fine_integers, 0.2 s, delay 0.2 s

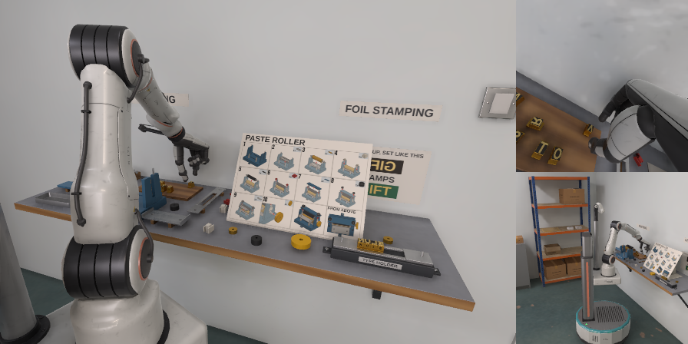R 568 393 75, 6 1 -100, 97 23 6, 22, tips 22 36 177, 21 97 178, 9 62 105, -14 57 94, -30 55 85. Base. Camera -119 -447 452, 76 56 -33, 60 -80 2
56834,39298,7518,19263,24287,626,2227,2187,3593,17685,2144,9705,17817,926,6194,10548,-1391,5676,9401,-3008,5516,8479,0,0,0

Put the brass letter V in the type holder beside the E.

57377,39587,6398,19320,24250,789,2183,2176,3606,17684,2141,9677,17838,915,6129,10491,-1399,5693,9373,-3039,5510,8473,4,-14,0
